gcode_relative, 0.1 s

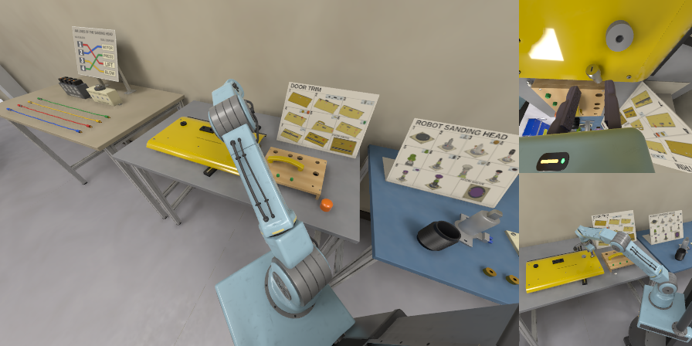R 660 -154 117, -12 -21 -97, 85 -52 1, 38. Head -30 47. Camera 9 145 595, 59 -34 -73, -50 -87 0

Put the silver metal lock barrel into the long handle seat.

G91 G1 X0.6 Y0.3 Z0.5 A-0.4 B0.3 C0.0 S37.7
